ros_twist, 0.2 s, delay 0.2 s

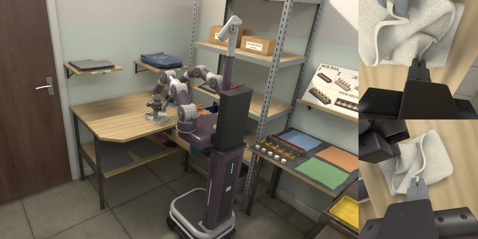R 588 -18 891, 16 46 -87, 98 -16 10, 3. L 560 85 845, 8 0 -100, -100 3 -8, 3. Base. Camera -1019 1168 1744, 69 -58 -43, -62 -78 6

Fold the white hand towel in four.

right_twist: {linear: {x: 0.000, y: 0.000, z: 0.000}, angular: {x: 0.00, y: 0.00, z: 0.00}}
right_gripper: {position: 0.001}
left_twist: {linear: {x: -0.070, y: 0.004, z: -0.004}, angular: {x: -0.04, y: 0.03, z: 0.06}}
left_gripper: {position: 0.001}
cmd_vel: {linear: {x: 0.000, y: 0.000}, angular: {z: 0.00}}
